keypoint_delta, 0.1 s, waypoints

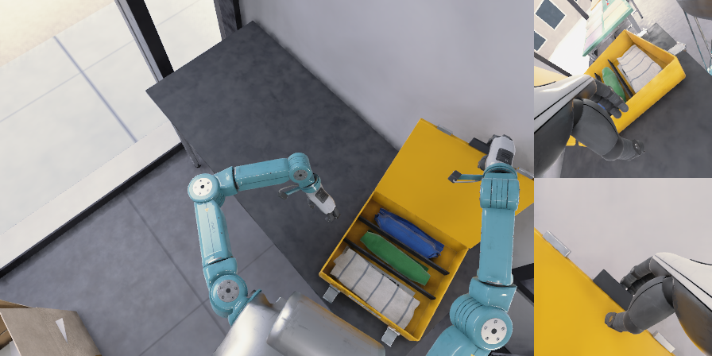R 534 884 427, 21 91 35, 47 -41 78, 33, tips 15 23 124, 21 72 126, 4 70 126. L 126 1175 370, 0 100 1, -80 0 60, 50, tips 15 -14 124, 21 -79 125, 4 -79 125. Base. Camera 1339, -4 92 39, 100 4 0

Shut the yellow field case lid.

R500502500510490517489509482t502518495i500487497m500495498 L500500500503500498496500503t500499500i500500500m500500500 B500500500
